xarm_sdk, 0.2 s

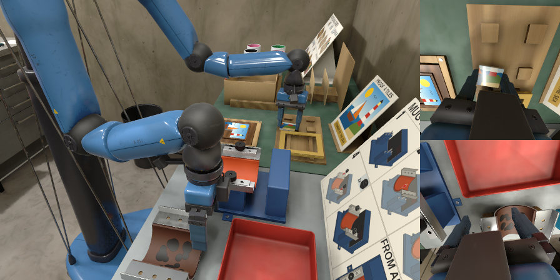R 423 -321 76, 0 0 -100, 0 -100 0, 94. L 595 219 31, 0 0 -100, 98 -20 0, 51. Base. Camera 531 -711 521, -20 83 -52, 98 22 -3
right.set_servo_cartesian([423.4, -321.4, 76.0, 180.0, 0.0, 0.0])
right.set_gripper_position(850)
left.set_servo_cartesian([594.8, 219.5, 31.1, 180.0, 0.1, 78.7])
left.set_gripper_position(464)
base.move(0.0, 0.0, 0.0)

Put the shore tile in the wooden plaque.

left.set_servo_cartesian([595.0, 219.5, 33.7, 180.0, 0.1, 78.7])
left.set_gripper_position(437)
